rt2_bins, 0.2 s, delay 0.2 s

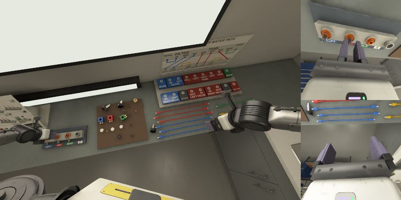R 370 -268 331, 7 5 -100, 52 -85 -1, 94. L 130 626 97, 0 0 -100, 34 -94 0, 18. Base. Head 12 69. Camera 215 12 837, 36 8 -93, 21 -98 0

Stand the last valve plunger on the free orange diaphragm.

0 128 128 128 128 128 128 0 154 91 128 128 128 128 192 128 128 128 128 128
